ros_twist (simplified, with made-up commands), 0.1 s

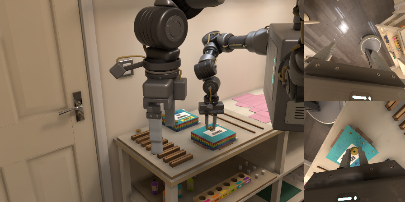R 343 -288 889, 0 0 -100, 97 23 0, 22. L 384 501 1247, 0 0 -100, 0 -100 0, 110. Base. Camera 258 1029 1521, 25 -90 -35, -97 -25 -4

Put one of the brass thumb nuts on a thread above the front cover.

right_twist: {linear: {x: -0.026, y: 0.108, z: 0.000}, angular: {x: -0.02, y: -0.01, z: 0.36}}
right_gripper: {position: 0.015}
left_twist: {linear: {x: 0.000, y: 0.000, z: 0.000}, angular: {x: 0.00, y: 0.00, z: 0.00}}
left_gripper: {position: 0.110}
cmd_vel: {linear: {x: 0.000, y: 0.000}, angular: {z: 0.00}}
